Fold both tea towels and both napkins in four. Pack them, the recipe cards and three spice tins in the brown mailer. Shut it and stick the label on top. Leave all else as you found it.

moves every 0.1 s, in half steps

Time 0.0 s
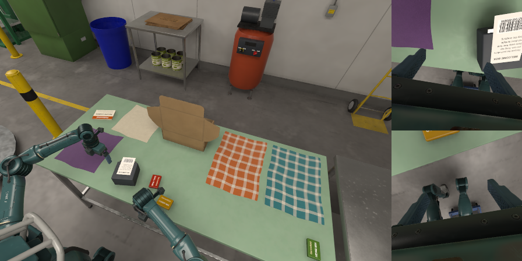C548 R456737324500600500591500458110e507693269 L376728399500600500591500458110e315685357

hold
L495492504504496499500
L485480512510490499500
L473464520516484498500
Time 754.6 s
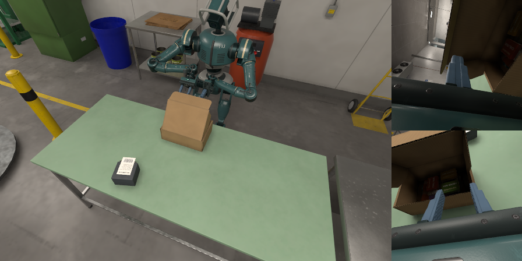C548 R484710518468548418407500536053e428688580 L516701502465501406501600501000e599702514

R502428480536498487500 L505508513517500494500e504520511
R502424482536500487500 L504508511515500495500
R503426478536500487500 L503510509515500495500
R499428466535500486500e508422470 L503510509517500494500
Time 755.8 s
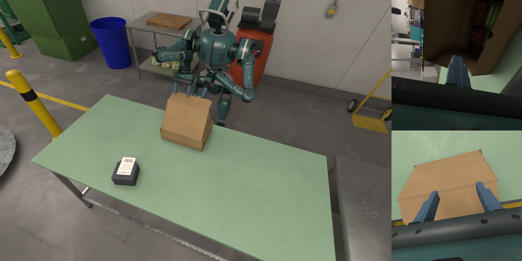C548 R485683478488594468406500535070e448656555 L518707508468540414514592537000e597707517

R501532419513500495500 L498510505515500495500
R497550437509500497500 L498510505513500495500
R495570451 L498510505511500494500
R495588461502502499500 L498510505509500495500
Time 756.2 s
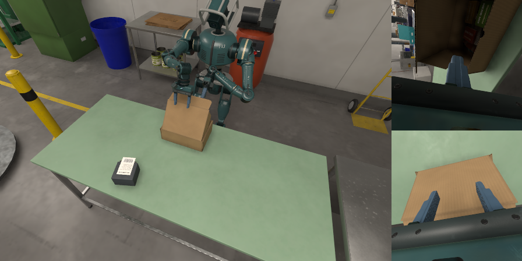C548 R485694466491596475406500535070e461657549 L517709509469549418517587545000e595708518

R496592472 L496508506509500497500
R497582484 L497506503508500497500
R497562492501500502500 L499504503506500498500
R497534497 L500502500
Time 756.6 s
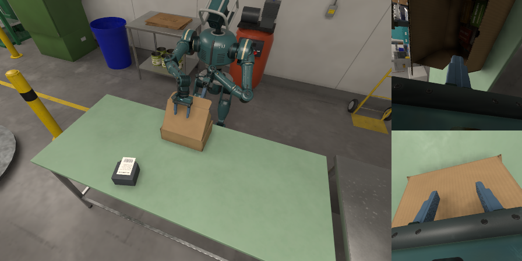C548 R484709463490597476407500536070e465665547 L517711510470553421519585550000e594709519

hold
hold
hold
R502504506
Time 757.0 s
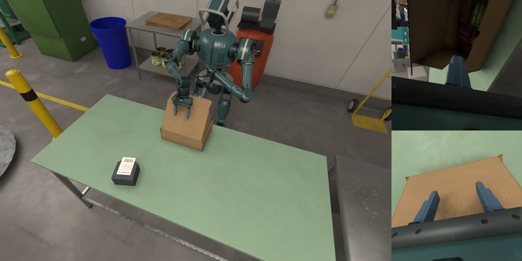C548 R484710463490596476407500536070e465665547 L517711510470553421519585550000e594709519

R504508511
R505512515502500499500
R506514517
R509518520504500499500
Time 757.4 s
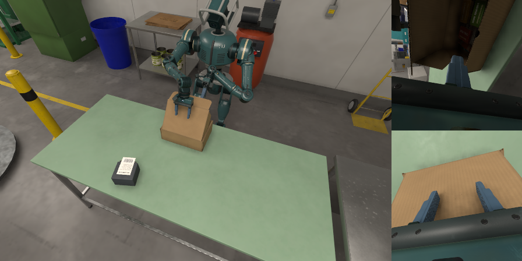C548 R486712466491597476407500536070e462668548 L517711510470553421519585550000e594709519

R507520521504500499500
R507520519506500498500
R507520519508500497500
R509522518508498497500
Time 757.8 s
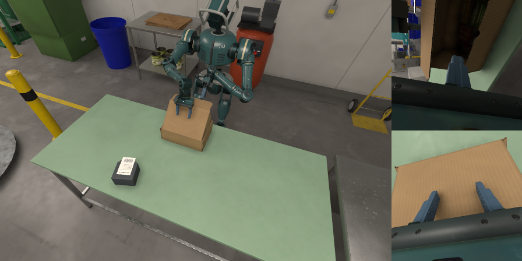C548 R487716470492598480407500536070e460670549 L517711510470553421519585550000e594709519

R506524517508498497500
R506524517508500497500
R505524515506500498500
R504520511506500498500
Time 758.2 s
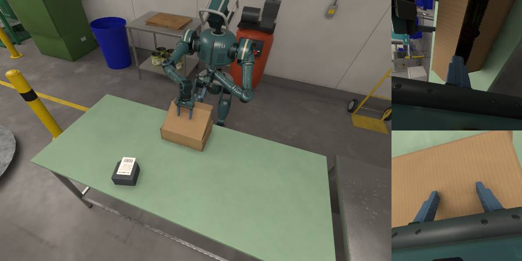C548 R488721473494599484407500536070e460673550 L517711510470553421519585550000e594709519

R503514508
hold
hold
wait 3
L495500493
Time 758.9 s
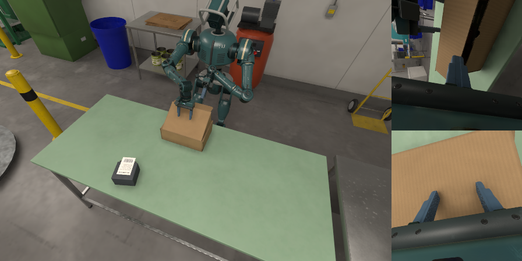C548 R488722474494599485407500536070e460674550 L517711510470553421519585550000e594709519

L491502486502500499500
L487504481
L484508480504500499500
L483512481504500499500
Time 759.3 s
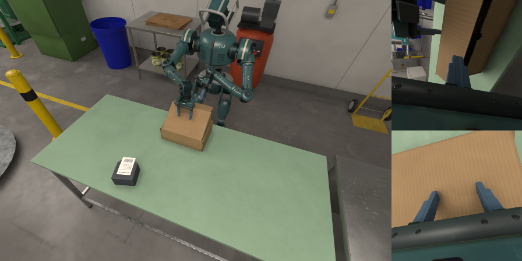C548 R488722474494599485407500536070e460674550 L514712506471554421519584551000e593708518

L483514483
L483516489
L485518493498500501500
L487520494494500502500
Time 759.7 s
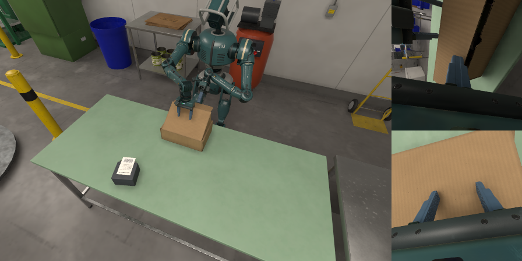C548 R488722474494599485407500536070e460674550 L511715504471555422519584551000e592709519

L490522491491502503500
L492524488489500504500
L493522486487500507500
L494522483486500507500
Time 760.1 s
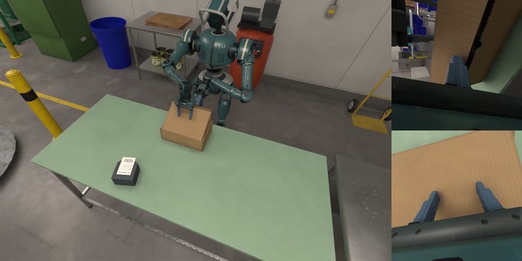C548 R488722474494599485407500536070e460674550 L509719501469548418517588545000e594710520

L493520481485500505500
L492518477485500505500
L492516477486500507500
L492512477487500505500
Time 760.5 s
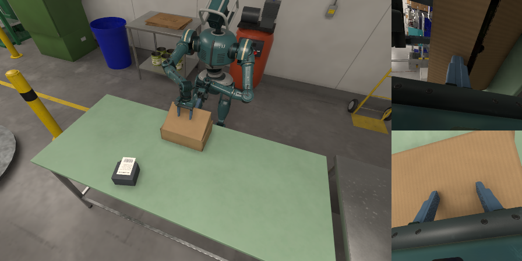C548 R488722474494599485407500536070e460674550 L508723498467537413513593535000e596711521

L493510479487500505500
L493506481489500504500
L495504485492500503500
L497502491496498501500
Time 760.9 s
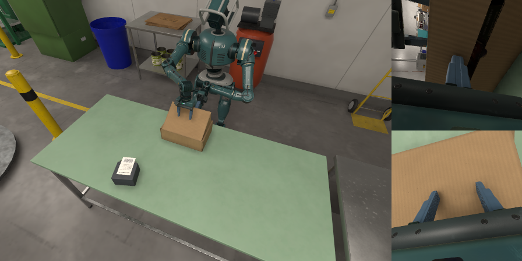C548 R488721474494599485407500536070e460674550 L507725495466529411511596527000e597712521

hold
hold
hold
L497500492498500501500
L497502491
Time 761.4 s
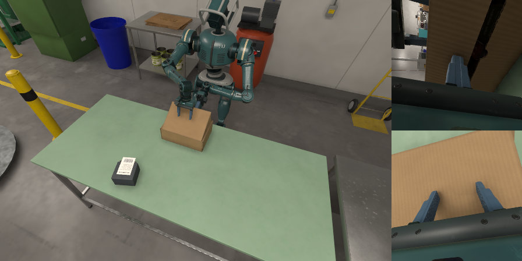C548 R488721474494599485407500536070e460674550 L506725494466528410510596526000e597712521

R501504502 L496506489496500501500
R501506502 L496508489494500502500
R501508504 L497512491494500502500
R501510504 L497512492495500504500e499498498
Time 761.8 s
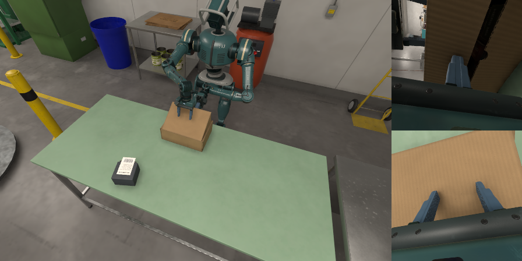C548 R488722474494599485407500536070e460674550 L506727493466525410509597523000e597712522

R501510504 L498512494
R501508502 L498506494496500501500
R501508502 L499504496
hold
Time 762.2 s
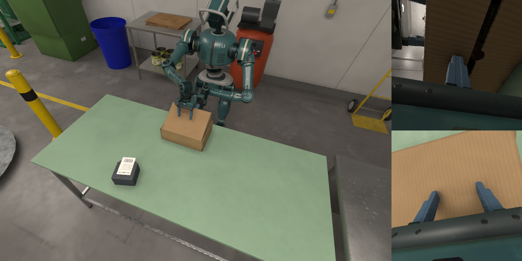C548 R489723475494599485407500536070e459675551 L506729492465522409508598521000e597712522

hold
hold
R501506502 L499502496498500501500
R501508502 L499504496494500502500
R501512504 L501506496489498504500
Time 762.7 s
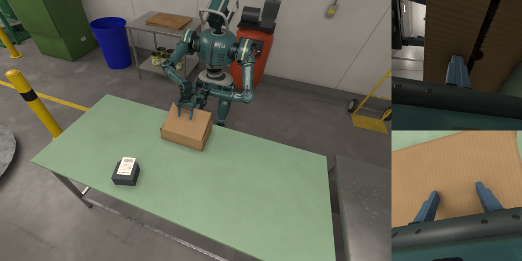C548 R489723475494599485407500536070e459675551 L506729492465521409508598519000e597713522

R501514504 L501504497486498507500
R501516504 L501504497486500507500
R501516504 L499500498487500505500
R502518506 L499500498489498504500
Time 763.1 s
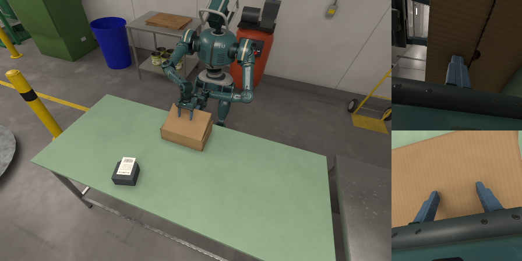C548 R489725476494599485407500536070e459676551 L506731493464510407504599510000e597714523

R502518506 L499500498489500504500
R502518506 L499498498491500505500
R501514504
R501512504
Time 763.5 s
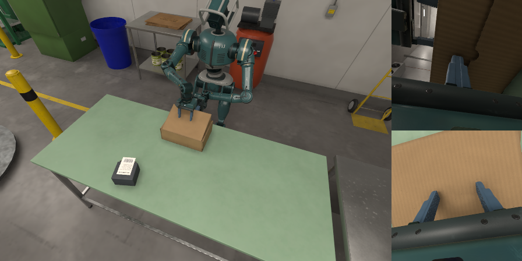C548 R489727476494599485407500536070e458677551 L506731493464505407501600504000e597715524

L499496496498500501500
hold
hold
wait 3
L503494508
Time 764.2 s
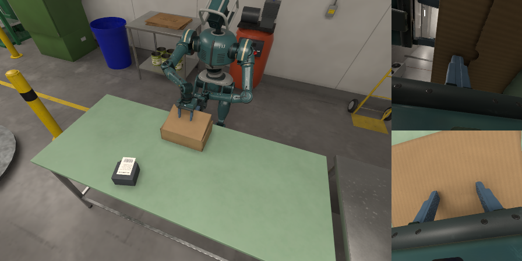C548 R489727476494599485407500536070e458678551 L506731493464504407501600504000e597715524

L509494518500498500530
L514494529
L521494537504500499500
L528490539508500497500e520500502
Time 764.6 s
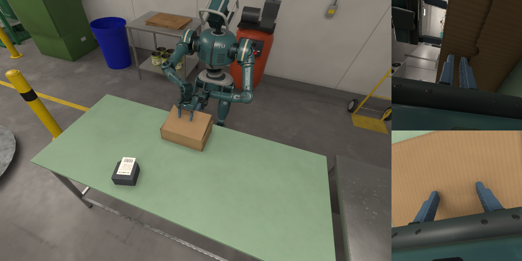C548 R489727477494599485407500536070e458678552 L509730499465505407502600505017e598716526

L531486534508500497500
L525486523506500498500
L518490515506500498500
L511494507
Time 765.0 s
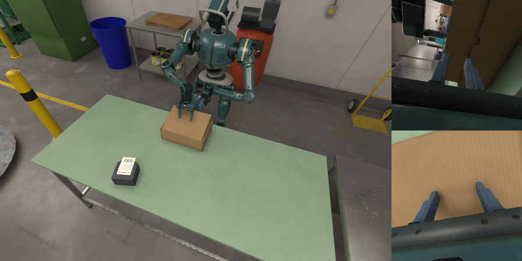C548 R489727477494599485407500536070e458678552 L514727504465510407503599510030e602716526

hold
hold
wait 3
R500504500
R500508500502500499500
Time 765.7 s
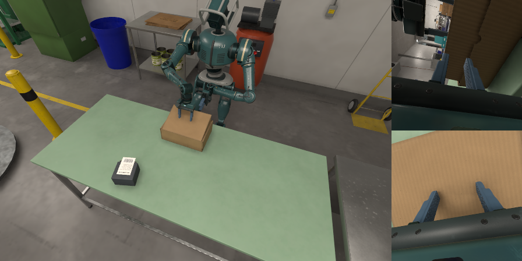C548 R489727477494599485407500536070e458678552 L515727505465511407504599510030e602716526

R500512500
R500514500504500499500
R500516500
R500516500504500499500 L499500498
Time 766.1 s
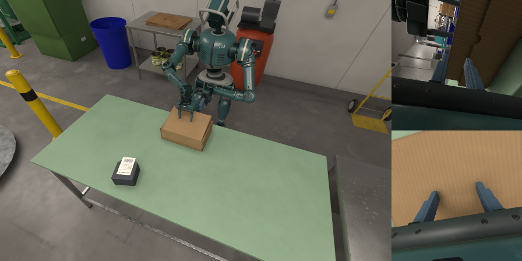C548 R490730477495599487407500536070e459679551 L515727505465511407504599510030e602716526

R500514500504500499500
R500514500504500499500
R500514500504500499500
R500514500506500498500 L500500500
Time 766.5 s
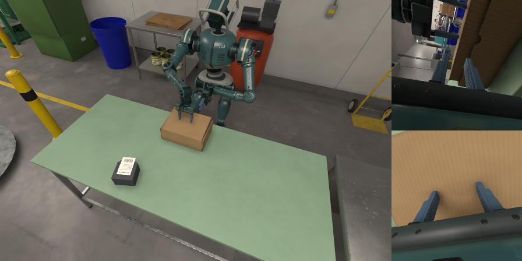C548 R490732477496599490407500536070e461679551 L515727504465511407503599510030e602716526

R500514500506500498500
R499514498504500499500
R499514498502500499500
R499512498502500499500
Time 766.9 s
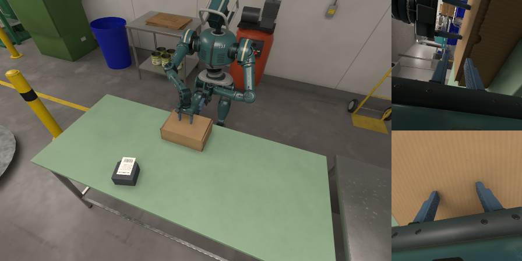C548 R490735478497600494407500536070e462680550 L515727504465511407504599510030e602716526

R499512498502500499500
R499512498
R499510498
R499506498500500500500
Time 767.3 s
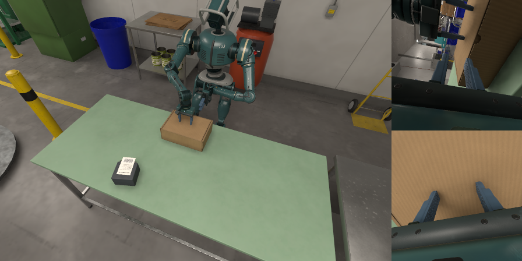C548 R490737477498600495407500536070e463681550 L515727504465511407504599510030e602716526

hold
hold
hold
R499494498
R499484498
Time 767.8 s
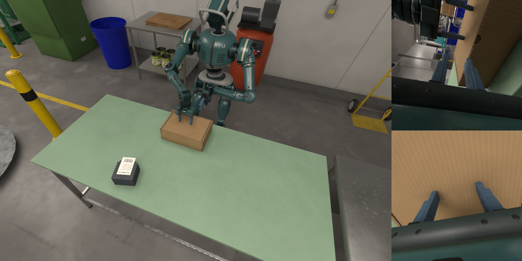C548 R490737477498600495407500536070e464681550 L515727504465511407504599510030e602716526

R500470500e491482499
R498464501496500501500e485478499
R494462500494500502500
R491464499494500502500
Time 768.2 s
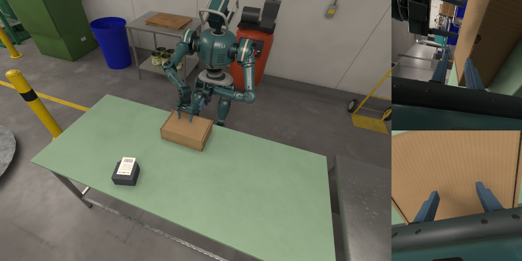C548 R489729477497600492407500536070e461677550 L515727504465511407504599510030e602716526

R491470499496500501500
R494480500496500501500
R496490499
hold
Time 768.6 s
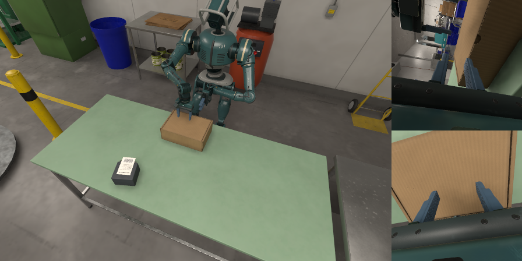C548 R487726477496599490406500535070e459676551 L515727504465511407504599510030e602716526

hold
hold
R492498501498494505470 L501496497502500499500
R479494501495488510500 L502492495506500498500
R466490501493482515500 L505490490509500495500
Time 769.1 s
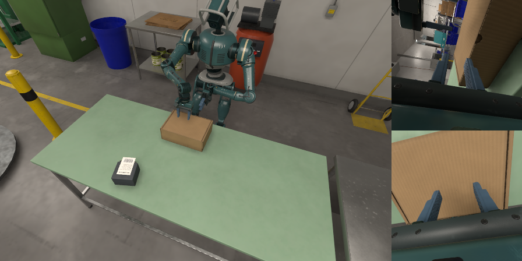C548 R486725477493599488405497532056e457675551 L515726504465513407504599512030e603716525

R460488501490476520500 L507488489513500493500
R456488503489474523500 L508486487513500495500
R456490501489474523500 L508486487513500495500
R457490498488474521500 L510488486513500495500
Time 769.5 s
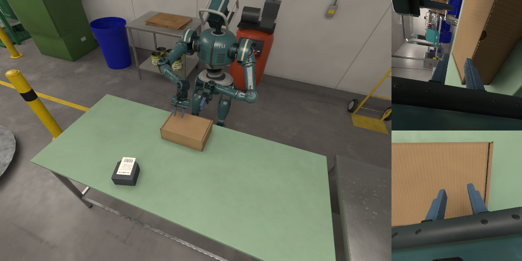C548 R477722477481596478402484515040e450674555 L516724501466522409508597521030e605713523

R456492496488474521500 L510488486513500495500
R456492496489474523500 L509488484513500495500
R458494494489474523500 L507488485513500493500
R458496494489474523500 L507490485513500493500
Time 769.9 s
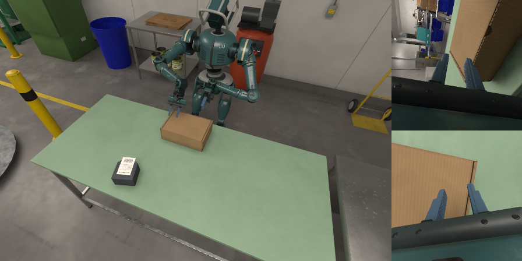C548 R468721476472590466405470499040e444673559 L518721498467532411511595530030e607711521

R457498492488474521500 L509492484513500495500
R457500492488474521500 L509490482515500495500e509478484
R458500489488474521500 L508490480514500493500
R458502489489474523500e474492522 L508490480514500493500
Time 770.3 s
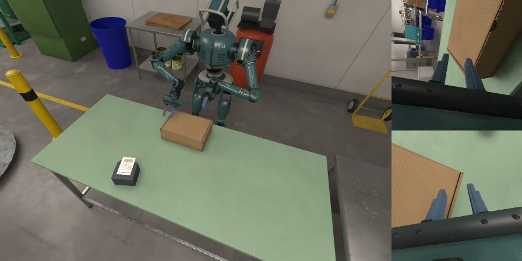C548 R459720474466581453412454484040e437673564 L520719495468543415515590540030e608707519

R460502489489474523500 L510492480513500495500
R459502487488474521500 L510492480513502495500
R459504487488474521500 L510492480515500495500
R457504486488474521500 L508492480515500495500
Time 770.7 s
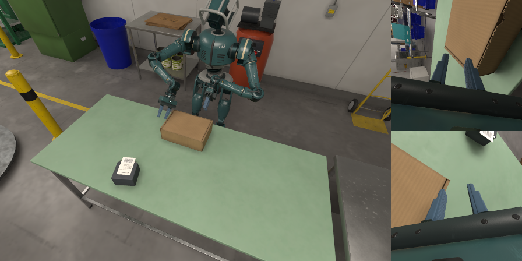C548 R451721471464571440425439473040e432672569 L522717490470552420518585549030e610703517

R461504484488474521500 L508494480513500493500
R462502484488474521500 L507494478513500493500
R465504485489474523500 L507494478515500495500
R462504484488476521500 L508496480515500495500
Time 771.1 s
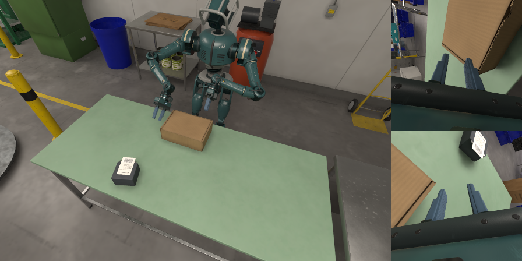C548 R443722468466560428442426466040e428673574 L524716486472561426522579557030e611700515

R466504482488474521500 L508496480513500495500
R466504482488474521500 L508496480513500493500
R468506482486474522500 L506496481514500493500
R468510482486474522500 L506496481515500495500
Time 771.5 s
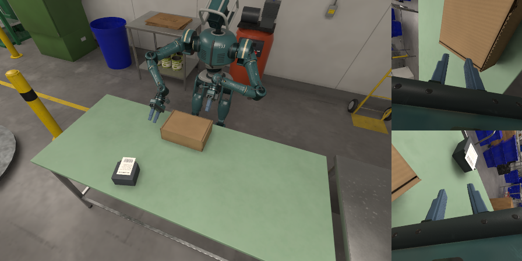C548 R436723464472549417461416463040e426675578 L525715482475570433525572565030e611697513

R470510481488474521500 L506498481515500495500
R470510481489474523500 L508498480513500495500
R472510480486474522500 L507498483513500495500
R474512481488476521500 L505498483513500495500
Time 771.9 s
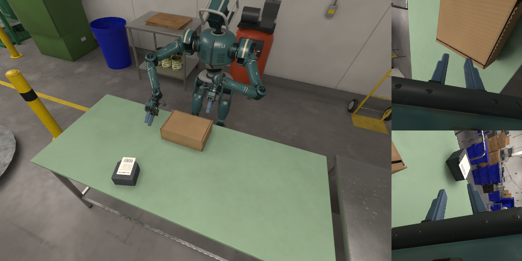C548 R430725460482538409482408465040e425679580 L527715478477577440527564572030e611695512

R478510485490480519500 L504498486513500493500
R485506486492484513500 L502498489509500495500
R488506491495488510500 L503498490506500498500
R494502496
